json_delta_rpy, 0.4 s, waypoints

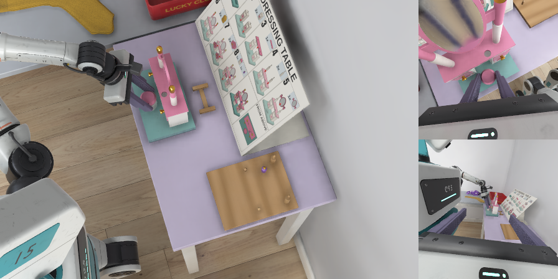R 308 -92 1054, -4 99 -17, 100 4 -1, 128. L 310 457 839, 40 -9 -91, -21 -98 0, 42. Base. Camera 379 -181 2350, 5 31 -95, 99 -16 0

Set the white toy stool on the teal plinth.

{"right": {"position": {"x": 0.1, "y": 0.2, "z": 0.0}}, "left": {"position": {"x": 0.0, "y": 0.1, "z": -0.7}, "rotation": {"roll": -0.1, "pitch": 0.1, "yaw": 0.0}, "grip": 0.41}}
